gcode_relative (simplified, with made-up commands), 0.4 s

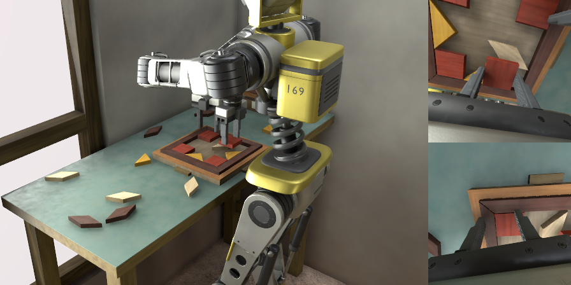R 366 -189 50, 0 1 -100, -100 -8 0, 54. L 234 -121 70, 0 1 -100, -8 -100 -1, 54. Base. Camera -510 1144 782, 48 -75 -45, -84 -54 1

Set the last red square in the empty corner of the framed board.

T2 G91 G1 X-17.0 Y-27.3 Z-6.8 A-0.2 B0.2 C-0.5 S44.4
